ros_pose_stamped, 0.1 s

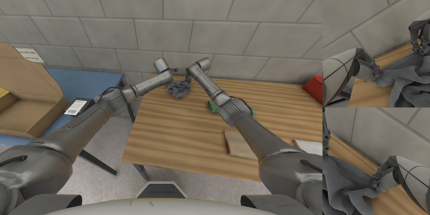R 882 -211 36, 7 13 -99, 100 0 7, 0, tips 17 42 134, 25 54 136, 9 55 135, -11 51 131. L 858 -43 62, 15 -14 -98, -99 -2 -15, 0, tips 18 -49 134, 25 -56 136, 6 -59 135, -11 -51 131. Base. Head 0 49. Camera 136 -1 553, 66 0 -75, 0 -100 0
right_pose: {position: {x: 0.8815, y: -0.2113, z: 0.0361}, orientation: {x: -0.703, y: -0.707, z: -0.071, w: 0.023}}
right_gripper: {position: 0.0000}
right_thumb: {thumb_x: 0.0172, thumb_y: 0.0424, thumb_z: 0.1336}
right_index: {index_x: 0.0250, index_y: 0.0545, index_z: 0.1358}
right_middle: {middle_x: 0.0087, middle_y: 0.0552, middle_z: 0.1355}
right_ring: {ring_x: -0.0111, ring_y: 0.0514, ring_z: 0.1314}
left_pose: {position: {x: 0.8582, y: -0.0426, z: 0.0625}, orientation: {x: -0.708, y: 0.699, z: -0.103, w: 0.004}}
left_gripper: {position: 0.0000}
left_thumb: {thumb_x: 0.0183, thumb_y: -0.0486, thumb_z: 0.1336}
left_index: {index_x: 0.0250, index_y: -0.0557, index_z: 0.1356}
left_middle: {middle_x: 0.0059, middle_y: -0.0592, middle_z: 0.1350}
left_ring: {ring_x: -0.0113, ring_y: -0.0512, ring_z: 0.1315}
base: {forward: 0.0000, left: 0.0000, turn_left: 0.000}
head: {pan: 0.001, tilt: 0.848}

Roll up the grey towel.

right_pose: {position: {x: 0.8769, y: -0.2116, z: 0.0526}, orientation: {x: -0.701, y: -0.707, z: -0.087, w: 0.011}}
right_thumb: {thumb_x: 0.0212, thumb_y: 0.0750, thumb_z: 0.1174}
right_index: {index_x: 0.0204, index_y: 0.0343, index_z: 0.1258}
right_middle: {middle_x: 0.0060, middle_y: 0.0431, middle_z: 0.1293}
right_ring: {ring_x: -0.0111, ring_y: 0.0519, ring_z: 0.1314}
left_pose: {position: {x: 0.8557, y: -0.0416, z: 0.0692}, orientation: {x: -0.706, y: 0.700, z: -0.107, w: 0.008}}
left_thumb: {thumb_x: 0.0222, thumb_y: -0.0802, thumb_z: 0.1158}
left_index: {index_x: 0.0207, index_y: -0.0362, index_z: 0.1257}
left_middle: {middle_x: 0.0056, middle_y: -0.0489, middle_z: 0.1301}
left_ring: {ring_x: -0.0113, ring_y: -0.0520, ring_z: 0.1315}
base: {forward: 0.0000, left: 0.0001, turn_left: 0.000}
